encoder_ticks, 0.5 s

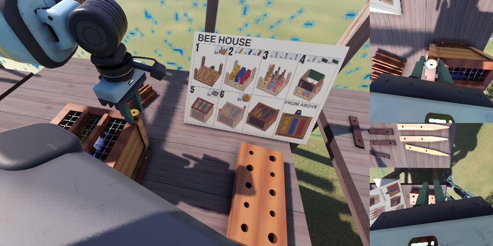R joints 161 64 -108 105 -67 105 101, 440 -366 302, 0 0 -100, -86 -51 0, 14. L joints 144 68 -106 133 101 -89 161, 376 289 162, 1 -1 -100, -99 -14 -1, 33. Torso joints 383. Base. Head 29 52. Camera 189 36 479, 55 30 -78, 48 -88 0
3878,2778,819,3247,1284,3240,3196,14,3682,2824,841,3556,3199,1040,3880,33,383,0,0,2048,2374,2634

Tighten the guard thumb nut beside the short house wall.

3877,2779,818,3248,1283,3239,3196,14,3645,2829,881,3555,3196,1028,3296,18,383,0,0,2048,2374,2634
